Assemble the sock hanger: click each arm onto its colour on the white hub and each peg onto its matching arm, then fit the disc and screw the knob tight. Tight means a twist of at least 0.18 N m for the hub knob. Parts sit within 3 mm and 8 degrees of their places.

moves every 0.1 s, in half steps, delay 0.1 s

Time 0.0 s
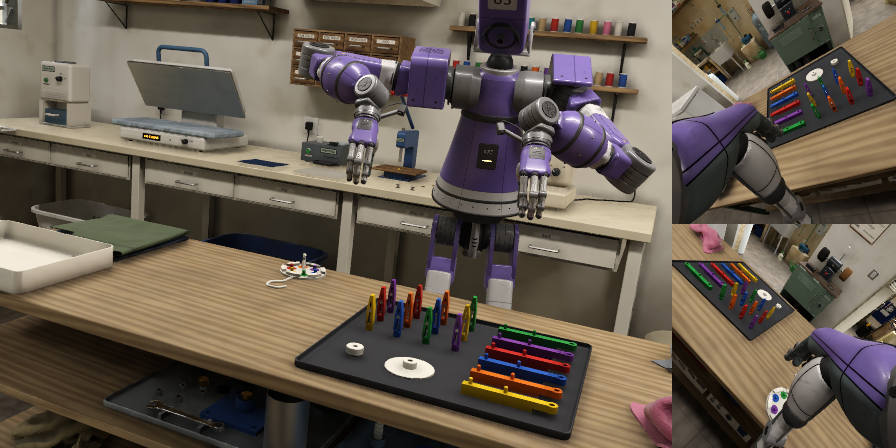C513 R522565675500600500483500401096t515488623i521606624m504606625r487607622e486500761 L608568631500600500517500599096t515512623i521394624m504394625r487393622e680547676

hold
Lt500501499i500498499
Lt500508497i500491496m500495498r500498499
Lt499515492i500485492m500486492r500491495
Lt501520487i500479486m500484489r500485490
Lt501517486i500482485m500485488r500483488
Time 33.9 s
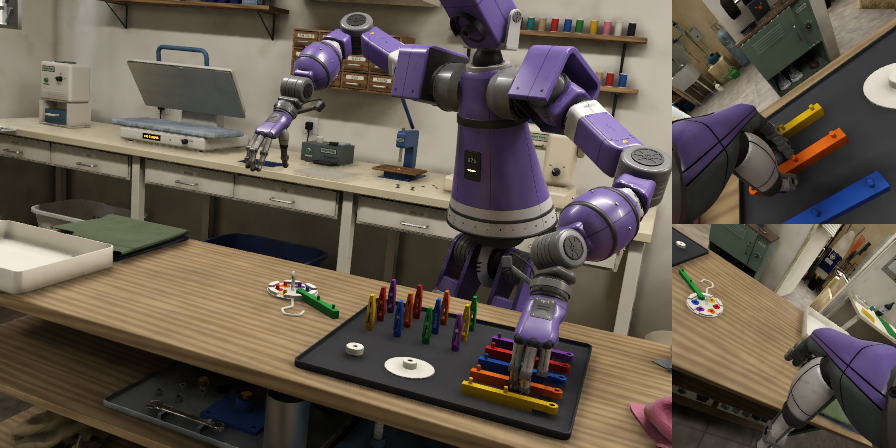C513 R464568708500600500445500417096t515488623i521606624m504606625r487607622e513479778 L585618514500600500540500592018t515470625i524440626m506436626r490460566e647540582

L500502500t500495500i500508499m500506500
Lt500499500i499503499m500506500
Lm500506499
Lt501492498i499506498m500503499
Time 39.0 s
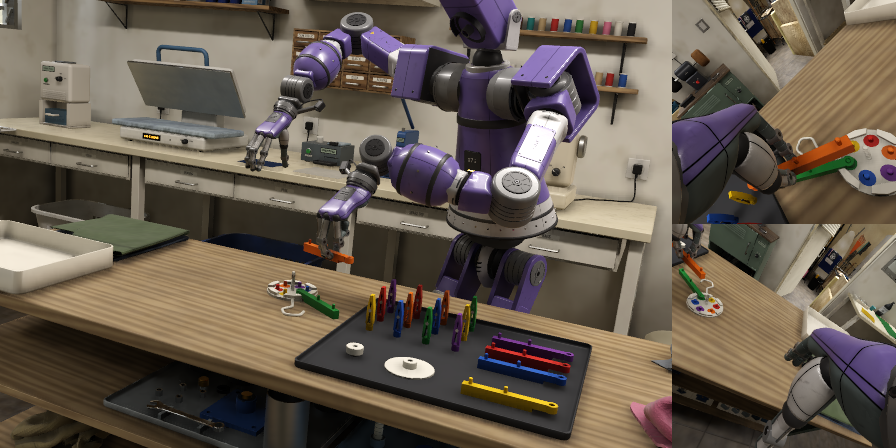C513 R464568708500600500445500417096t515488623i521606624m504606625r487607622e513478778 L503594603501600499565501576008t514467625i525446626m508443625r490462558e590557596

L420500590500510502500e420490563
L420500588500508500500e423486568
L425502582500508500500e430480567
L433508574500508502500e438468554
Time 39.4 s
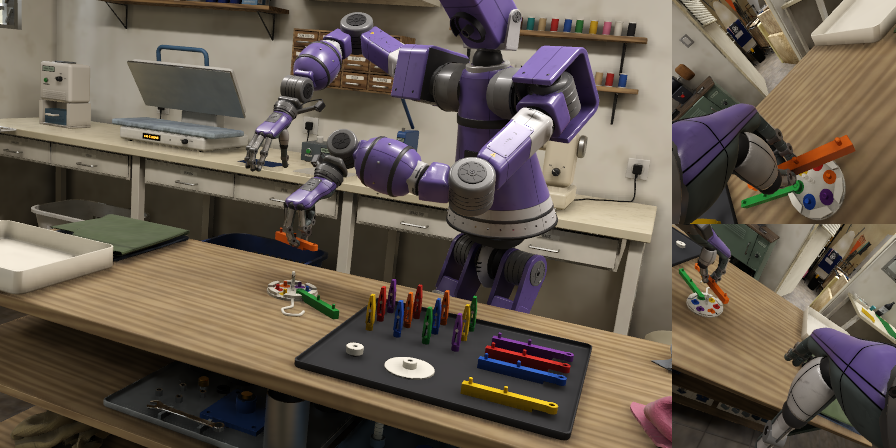C513 R464568708500600500445500417096t515488623i521606624m504606625r487607622e513478778 L486594623501600498570500571008t514467625i525446626m508443625r490462558e572555610

L452526553500506502500e456466533
L473544530e473474518
L490564512e486488510
L498572502e495498507
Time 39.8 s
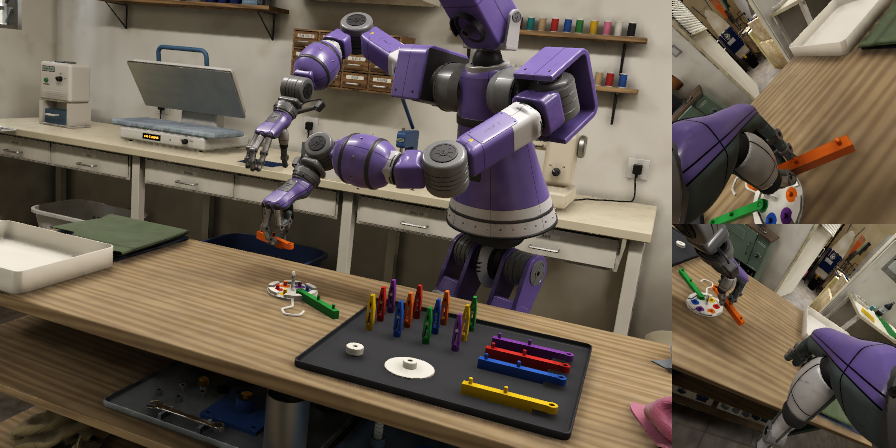C513 R464568708500600500445500417096t515488623i521606624m504606625r487607622e513478778 L475600635501600498573501568008t514467625i525446626m508443625r490462558e561549619

L500568498e500506510
L500552500
L502530500
hold
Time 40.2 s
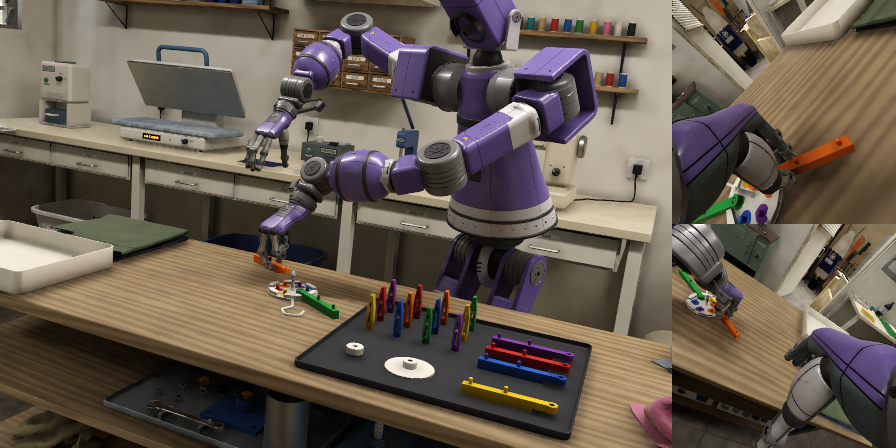C513 R464568708500600500445500417096t515488623i521606624m504606625r487607622e513478778 L474614635500600498573501568008t514467625i525446626m508443625r490462558e560550622

hold
hold
L498506500500502500500
L498510498
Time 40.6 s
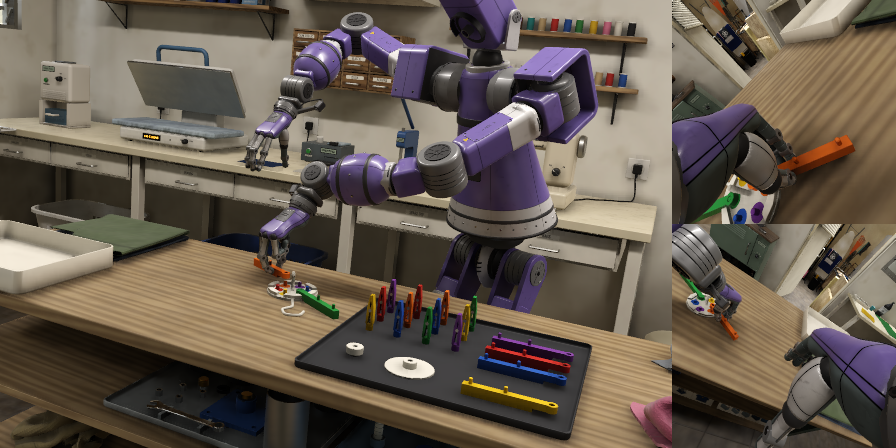C513 R464568708500600500445500417096t515488623i521606624m504606625r487607622e513478778 L474615635500600498573501568008t514467625i525446626m508443625r490462558e560550622

L500510500
L502510500
L500514500
L500516500
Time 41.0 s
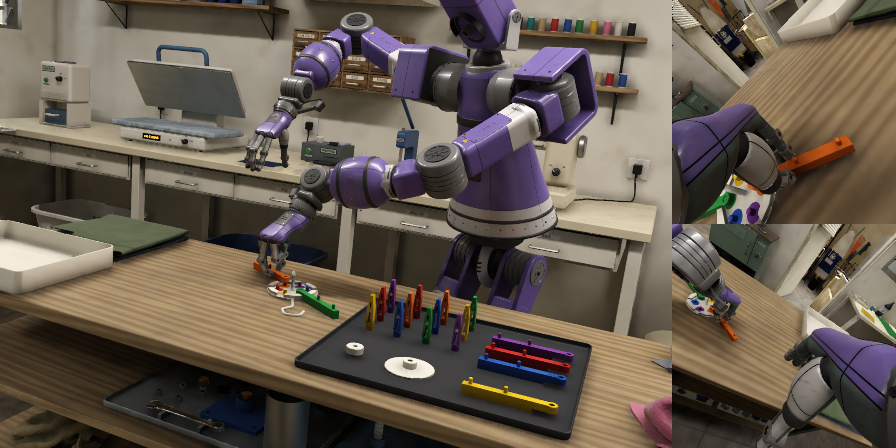C513 R464568708500600500445500417096t515488623i521606624m504606625r487607622e513478778 L474618635500600498574501568008t514467625i525446626m508443625r490462558e560551623

hold
L500504500
hold
hold
L500506500
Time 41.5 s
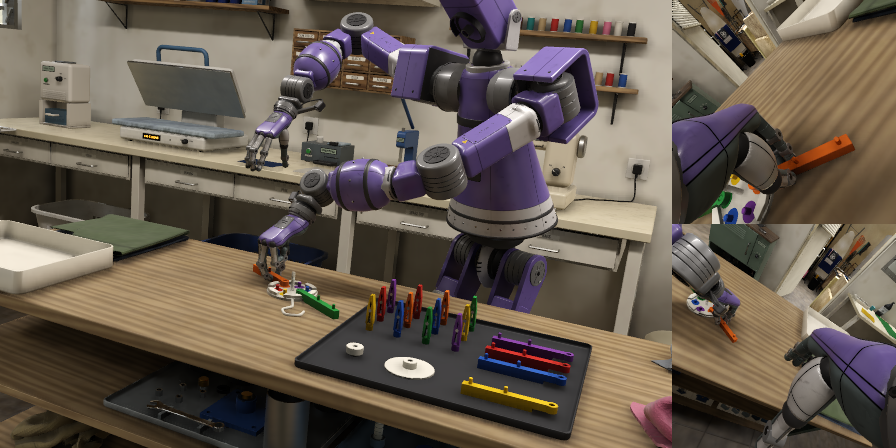C513 R464568708500600500445500417096t515488623i521606624m504606625r487607622e513478778 L474619635500600498574501568008t514467625i525446626m508443625r490462558e560552624

L500510500
L500514500
L500516500
hold
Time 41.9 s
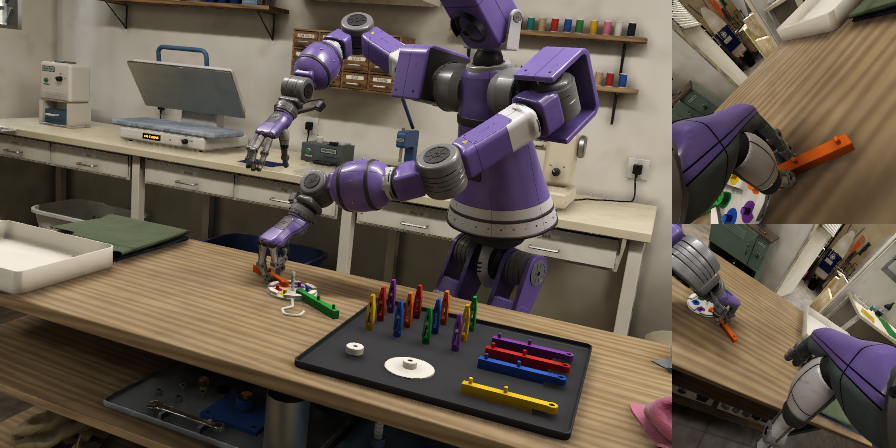C513 R464568708500600500445500417096t515488623i521606624m504606625r487607622e513478778 L474620635500600498574502568008t513468625i524446626m508444625r490462558e560552625

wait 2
L502512500
L502506500
L502500500
L500496500
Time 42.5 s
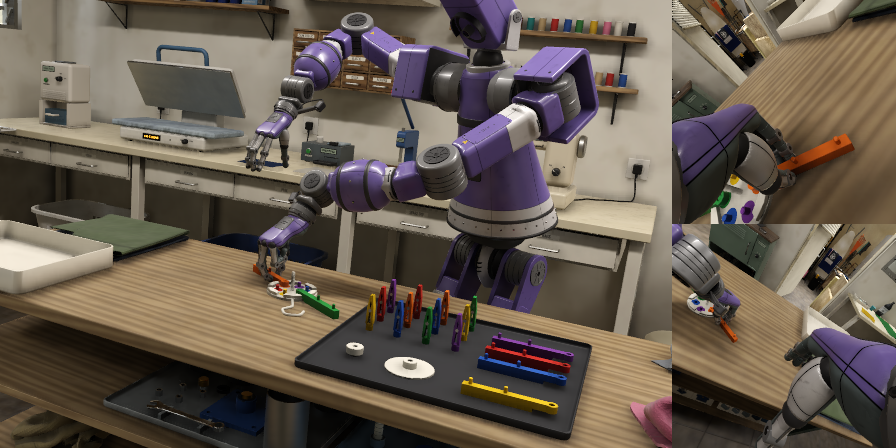C513 R464568708500600500445500417096t515488623i521606624m504606625r487607622e513479778 L474620635500600498574501568008t513468625i524446626m508443625r490462558e560552625

L500492500
L500492500
hold
hold
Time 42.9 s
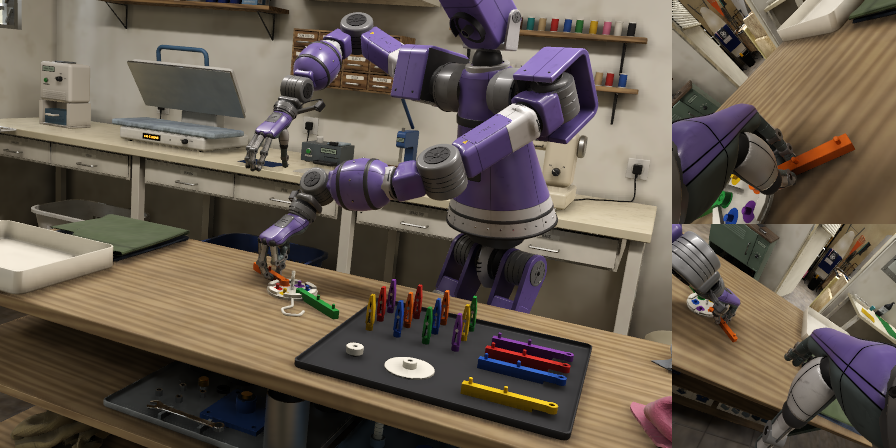C513 R464568708500600500445500417096t515488623i521606624m504606625r487607622e513478778 L474619635500600498574501568008t514468625i525446626m508443625r490462558e560552624

hold
L500504500t503485495i498508497m499507497
L500508500t499500500i500501500m500501500
Lt500501500i500499500m500499500
Lt500501500i500498500m500498500
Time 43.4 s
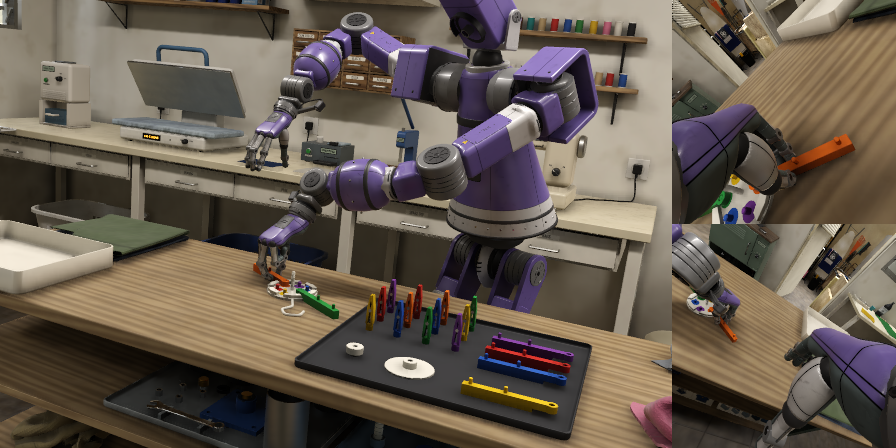C513 R464568708500600500445500417096t515488623i521606624m504606625r487607622e513478778 L474619635500600498574501568010t514469625i525446626m508443626r490462558e561552624

Lt500501500i500498500m500498500
L500494500t500502500i500497500m500497500
L500476500t501507499i499489499m500493499r500499503
L502454498t501510499i500485499m499488499r500499505
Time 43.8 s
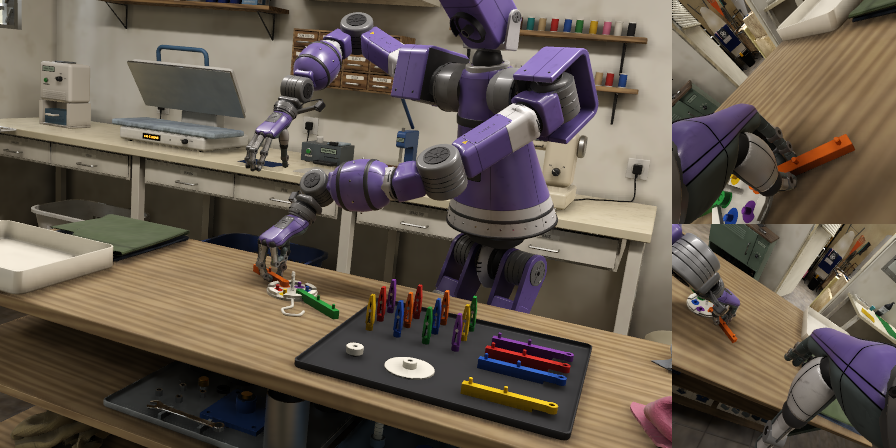C513 R464568708500600500445500417096t515488623i521606624m504606625r487607622e513478778 L474619635500600498574501568015t513471625i525443626m508440626r490462558e560552624

L505434497i499486500m499489500r500499506e500476465
L512424488500498500500t501503500i499492500e502468454
L536428466500496500500r500499503e520470432
L563440442500494500500e543480414
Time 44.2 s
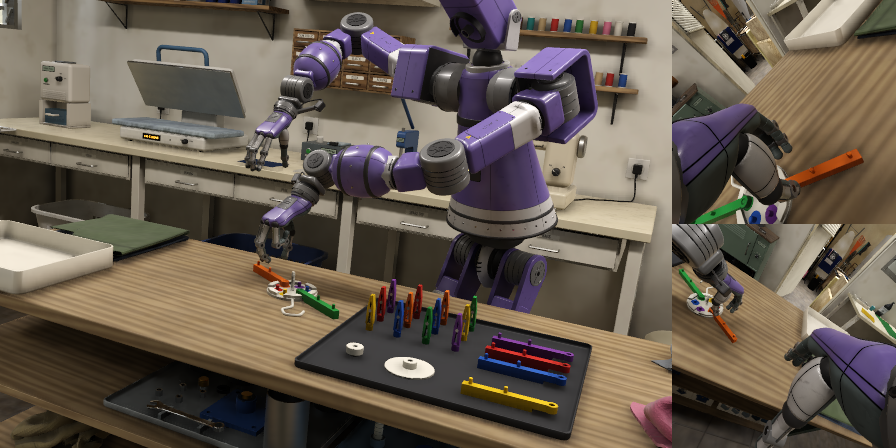C513 R464568708500600500445500417096t515488623i521606624m504606625r487607622e513478778 L475606634500600498573502568038t514480624i524427626m507428625r490461564e561547617

L580464424500492498500m499499500e562492411
L590484416500490498500e576500412
L592498414500490498500i500501500e585500421
L595500411500490498500e594498427
